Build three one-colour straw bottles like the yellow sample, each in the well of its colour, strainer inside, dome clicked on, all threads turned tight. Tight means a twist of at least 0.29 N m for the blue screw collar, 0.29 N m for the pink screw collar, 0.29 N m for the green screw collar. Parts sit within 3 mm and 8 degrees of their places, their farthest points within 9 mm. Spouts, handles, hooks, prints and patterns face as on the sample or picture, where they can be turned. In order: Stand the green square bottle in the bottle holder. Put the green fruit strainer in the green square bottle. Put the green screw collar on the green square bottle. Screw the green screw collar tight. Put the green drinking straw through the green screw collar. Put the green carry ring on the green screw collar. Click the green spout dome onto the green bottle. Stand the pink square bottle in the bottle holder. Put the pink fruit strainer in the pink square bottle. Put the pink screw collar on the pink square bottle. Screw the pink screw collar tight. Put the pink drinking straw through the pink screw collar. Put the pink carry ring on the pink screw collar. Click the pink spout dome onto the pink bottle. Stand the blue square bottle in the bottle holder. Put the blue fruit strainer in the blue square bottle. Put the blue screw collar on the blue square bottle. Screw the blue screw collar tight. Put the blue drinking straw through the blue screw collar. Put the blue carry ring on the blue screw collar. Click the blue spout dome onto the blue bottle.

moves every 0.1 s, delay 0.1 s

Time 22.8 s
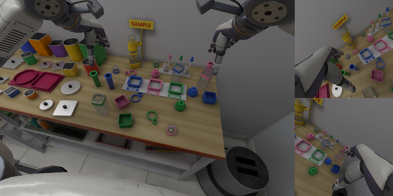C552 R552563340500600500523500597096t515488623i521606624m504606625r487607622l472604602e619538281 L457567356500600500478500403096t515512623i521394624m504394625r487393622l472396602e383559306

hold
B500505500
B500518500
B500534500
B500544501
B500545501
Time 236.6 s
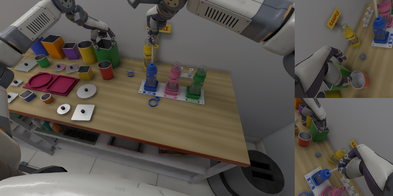C552 R505565375497600509472490595003t515534625i524550626m507554626r490542558l478541552e583534303 L449586398500600500420500440054t515488624i524419626m506418625r490460566l478461559e392557315

hold
R500502502498500500500
R500504503496499500500i498496499
R500504502
R500503501
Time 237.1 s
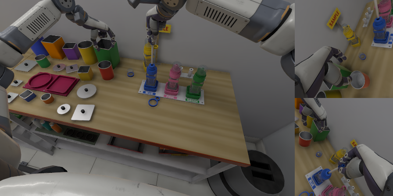C552 R505566376496600507471493596003t517535625i524551626m507554626r490542558l478541552e582535304 L449586398500600500420500440054t515488624i524419626m506418625r490460566l478461559e392557315

R500502500
hold
hold
hold
R500501500
R500502500t499508497
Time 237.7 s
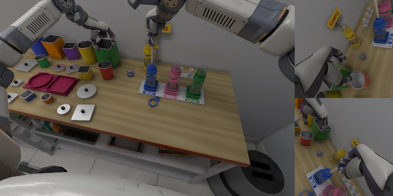C552 R505567376496600506471493595003t517534625i524551626m507554626r490542558l478541552e582535304 L449586398500600500420500440054t515488624i524419626m506418625r490460566l478461559e392557315

R500505501
R500507501
R500506500
hold
hold
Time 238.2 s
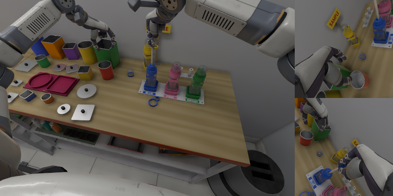C552 R505568376496600506471493595003t516534624i524550626m507553625r490542558l478541552e582536305 L449585398500600501420500440054t515488624i524419626m506418625r490460566l478461559e392557315

hold
R500515501t501515496i499495498m499494498
R500522500t501523492i498491496m499491496
R501522500t502525490i497490495m499490495r500501499
Rt502524491i496489495l500500499
hold
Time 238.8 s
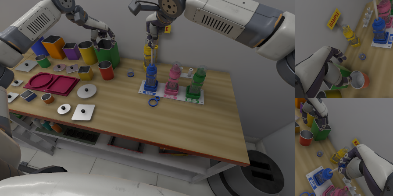C552 R505570377496600508471491595001t516535624i524549625m506553624r490542558l478541552e583538305 L449585398500600501420500440054t515488624i524419626m506418625r490460566l478461559e392557316

Rr499501499
hold
R500521501
R500530501e503510500
R500542501e503515501
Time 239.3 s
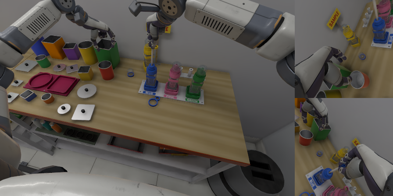C552 R505570377496600508471491595001t516535624i522550625m506553623r489543556l478541551e583538305 L449585398500600501420500440054t515488624i524419626m506418625r490460566l478461559e392557316

R500550501
R500552501
R500547501
R500544500
R500544500
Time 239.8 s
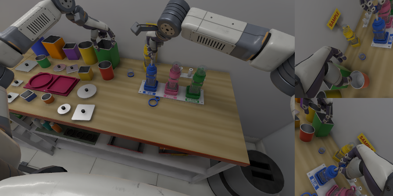C552 R505584377496600508471491595001t516535624i522550625m506553624r489543556l478541551e584544306 L449585398500600501420500440054t515488624i524419626m506418625r490460566l478461559e392558316

R500541500
hold
R500522500
hold
hold
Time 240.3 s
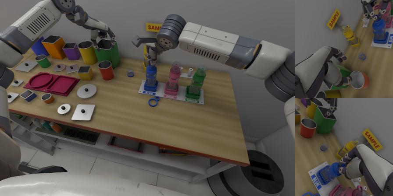C552 R504592377496600508471491595001t516535624i522550625m506553624r489543556l478541551e584549306 L449585398500600501420500440054t515488624i524419626m506418625r490460566l478461559e392557316

R500509500
R500502500e501495499
R500500501
hold
hold
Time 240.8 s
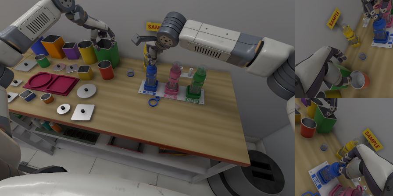C552 R505591376496600506471493595001t516535624i522551626m506553624r489543556l478541551e584547305 L449585398500600500420500440054t515488624i524419626m506418625r490460566l478461559e393557315

hold
hold
hold
Rt498503498i500504501m501505500
Rt497490500
Ri499505501m501505500
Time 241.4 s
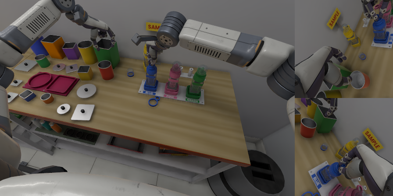C552 R505591376496600506471493595002t516536624i523552626m506554625r489543556l478541551e584547305 L449585398500600500420500440054t515488624i524419626m506418625r490460566l478461559e393557315

Rt499488500i499505501m501505500
Rt498489500i499505501m501505500r500500499
Rt498495500i499505501m500503500
Ri500505500m498500500
Rt499501500i500505500
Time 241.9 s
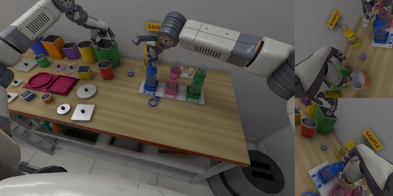C552 R505591376496600506471493595025t513520624i521559627m508562625r490543556l478541551e584547305 L449585398500600500420500440054t515488624i524419626m506418625r490460566l478461559e392557315

Ri500505500m498499501
Ri499505500m498499501
Ri499505500
Ri500505500
Ri500504500
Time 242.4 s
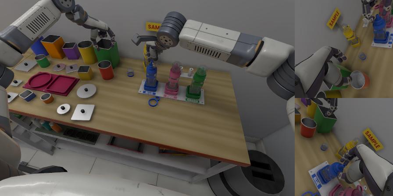C552 R505591376496600506471493595028t512521624i521567627m504561625r490543556l478541551e584547305 L449585398500600500420500440054t515488624i524419626m506418625r490460566l478461559e392557315

Rt503495501i503509498m502517500r500497510l501498508
R500499500t503486500i503516498m502523500
R500497500m502522499
R500496500t501491500r500500502
R500490499500499500500r500500501
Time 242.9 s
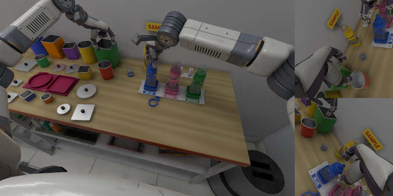C552 R505591376496600506471493595057t515510624i523583626m506582625r490540565l479539559e584547305 L449585398500600500420500440054t515488624i524419626m506418625r490460566l478461559e392557315

R500481496500498500500i500501500m500501500
R502477484500494500500
R503481466499488499500
R504493454498485499500
R504508453498484499500e528502487
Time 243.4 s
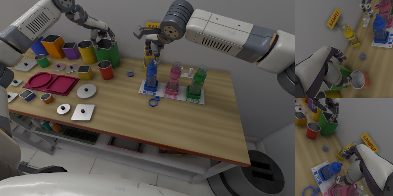C552 R505583369496600505463494593064t515507625i524586625m506586625r490540566l479539559e589543303 L449585398500600500420500440054t515488624i524419626m506418625r490460566l478461559e393557315

R503525460498483499500
R502540471498482499500
R501550482498483499500
R501553489499484499500
R501554493499484499500e504527496
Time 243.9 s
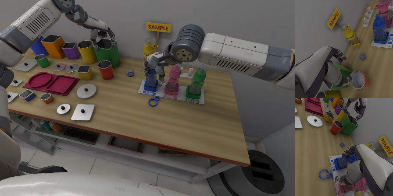C552 R507596352497600502437497578064t515507625i524586625m506586625r490540566l479539559e599551298 L449585398500600500420500440054t515488624i524419626m506418625r490460566l478461559e392557315

R500554495499483498500
R500548497499485498500
R500539499500488499500
R500525500500492500500
R500512500
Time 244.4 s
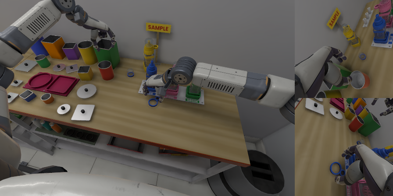C552 R507622349500600500419500558064t515507625i524586625m506586625r490540566l479539559e599564297 L449586398500600500420500440054t515488624i524419626m506418625r490460566l478461559e392557315

hold
R500500500
hold
R500501500t500505500i500495500m500495500
R500508500500499500500
R499515500i500495500m500495500
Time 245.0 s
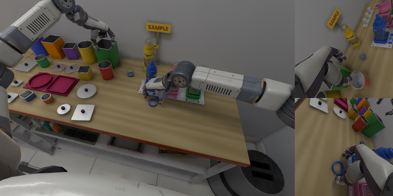C552 R507625349500600500417500556062t515508625i524585625m506585625r490540566l479539559e599566296 L449586398500600500420500440054t515488624i524419626m506418625r490460566l478461559e392557315

R499515500t500504500i500497500m500497500
R500509500500499500500r500500499
R500505500r501500500
Rt500503500i500498500m500498500
R500501500t500499500i500499500m500500501
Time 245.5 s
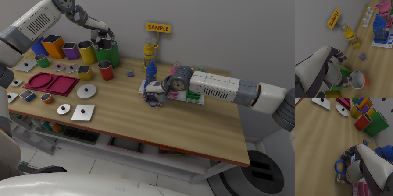C552 R507630349500600500416500554051t515514625i524580626m506580625r490540566l479539559e598569296 L449586398500600500420500440054t515488624i524419626m506418625r490460566l478461559e392557315

Rt500501500
Ri500501500r499500500
Rm500501500
hold
Rt500505500i500495500m500495500
hold
Rt500505500i500495500m500495500
Rt500505500i500495500m500495500
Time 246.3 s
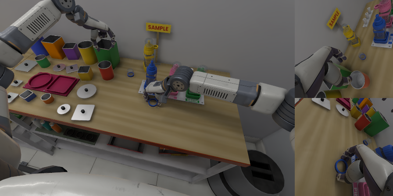C552 R507630349500600500416500554044t515516625i524575626m506575625r490540566l479539559e598569296 L449586398500600500420500440054t515488624i524419626m506418625r490460566l478461559e392557315

Rt500500499i500494500m500499500
Rt500503499i500499499m500499499
Rt501508499i500498499m500497499r500501498l500500499
Rt501511499i500498499r500500497l501500497
R500494500i499497500
R499481501500498500500i499496500m500496499r500500497l501501497
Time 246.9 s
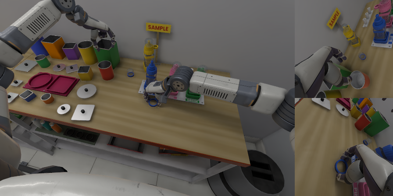C552 R507631349500600500416500554041t515517624i524573625m506574625r490540564l479539558e598569296 L449586398500600500420500440054t515488624i524419626m506418625r490460566l478461559e392557315

R499464502500494500500m500495499r500500497e501480504
R500452501500490500500l500500498e502473504
R500445502500488500500t500507499m500496499r500500497l500500498e502473503
R500444504500488500500t500506499i500497499m500497499l500500498e497474505
R499445507500488500500r500501498l500501498
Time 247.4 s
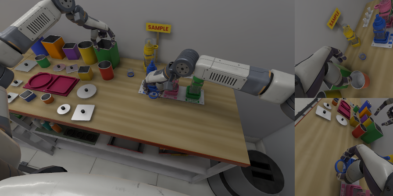C552 R507612350500600500410500544041t515518624i524573626m506574625r490540560l479540554e599560298 L449586398500600500420500440054t515488624i524419626m506418625r490460566l478461559e392557315

R499444510500487500500l500501499
R499447516499487500500t500508499r500502499
R498452525499487500500i499496500m500496499
R497464535500488500500t501509499r500501499l500500499
R497482544500488500500r500501498
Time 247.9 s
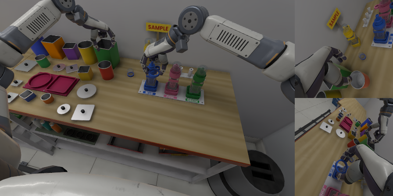C552 R506585357500600500403500523041t515517624i524573625m506574625r490542558l478541552e591550302 L449585398500600500420500440054t515488624i524419626m506418625r490460566l478461559e392557315

R497499545500489500500l500501499
R498511536500491500500
R499514523501494500500
R501510511501497500500
R501503503t500507499i500496499
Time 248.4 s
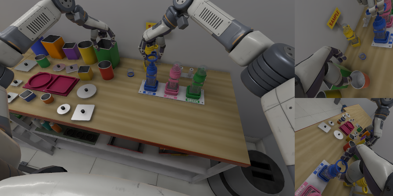C552 R505584375499600499400499506041t515518624i523573626m506574625r490543556l478542551e570549308 L449586398500600500420500440054t515488624i524419626m506418625r490460566l478461559e393557315

Rt500506499i500497499m500497499l501499500
Rr500500501l501499501
Rt500508499i500496499m500496499e501496500
R500507500499499499500t500509499
R500514500499498498500e495499501
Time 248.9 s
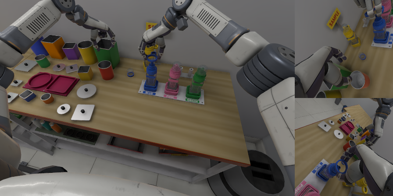C552 R505584376499600500400499505041t515517624i524573625m506574625r490543557l479541552e569548309 L449585398500600500420500440054t515488624i524419626m506418625r490460566l478461559e392557315

R500517500t501509499r499500499l500501499e497502501
R500516500e500503501
R500515500 Le500499500
R500513500
R500512500
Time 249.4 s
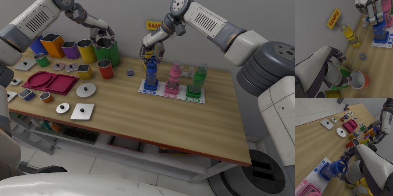C552 R505591376501600499400501503041t515518624i524573625m506574625r490542556l478542551e568548309 L449584398500600500420500440054t515488624i524419626m506418625r490460566l478461559e393557315

R500513499499500500500
R500509501
R500507501
R500504500
hold
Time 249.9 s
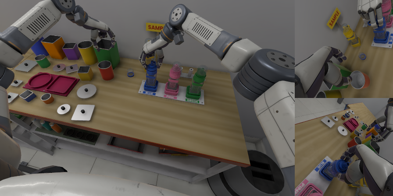C552 R505597376501600498400501503041t515518624i524573625m506574625r490542556l478542551e568552309 L449586398500600500420500440054t515488624i524419626m506418625r490460566l478461559e393558315

hold
hold
R500500500t501508499 L508508501
R500499500t500503500i500499500m500498500 L517517502
R500497500t500499500i500501500m500501500 L526527503
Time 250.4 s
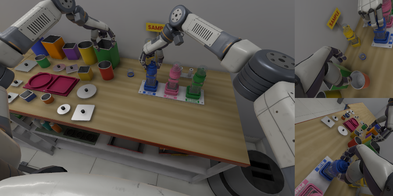C552 R505598376501600498400501503041t515517624i524573625m506574625r490542556l478542551e568552309 L450587398500600501420500440054t515488624i524419626m506418625r490460566l478461559e393558315

R500494501t500497500i500503500m500503500 L531531505
R500484500t500496500i500505500m500505500 L534534505
R501473499t500493500i500509500m500508500r500500502l501498502 L533534505
R509463495500503500500t500496500r500498506l500499502 L531536503
R519459490500507500500l501498505 L529536503e517513508
